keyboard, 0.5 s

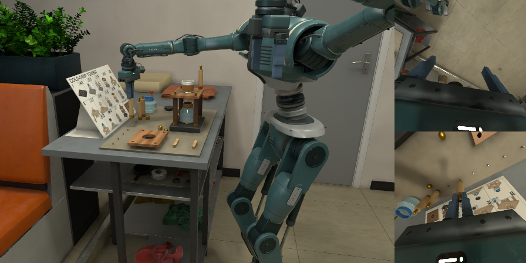R -308 370 1503, 0 100 1, -41 0 -91, 9. L 166 122 789, 0 100 0, 23 0 -97, 110. Base. Camera 534, 1 34 94, 100 -2 0

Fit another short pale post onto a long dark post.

R> d51 r111 s10 x9
